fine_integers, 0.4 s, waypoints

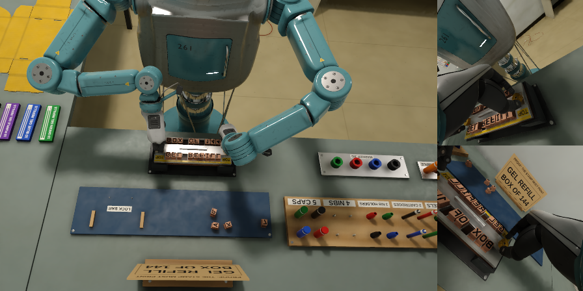R 392 -111 96, 0 0 -100, 99 11 0, 13, tips 15 27 124, 16 64 125, 7 45 64. L 389 104 96, 1 0 -100, 97 24 1, 11, tips 16 -28 125, 16 -64 126, 7 -44 63. Base. Camera 860 -15 1017, -46 9 -89, 0 100 10
39181,-11068,9597,20984,23326,-18,1266,1471,2698,12405,1551,6416,12544,672,4511,6372,38947,10429,9647,19313,24718,99,1106,1606,-2767,12484,1597,-6380,12599,682,-4366,6299,0,0,0

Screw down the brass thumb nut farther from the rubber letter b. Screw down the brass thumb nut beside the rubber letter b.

39226,-10962,9992,9620,29880,-116,1600,1553,2503,12403,1541,6752,12545,673,4457,7053,38935,10391,10202,7515,30470,73,1666,1506,-2467,12484,1583,-6818,12590,681,-4362,7130,-2,-5,0
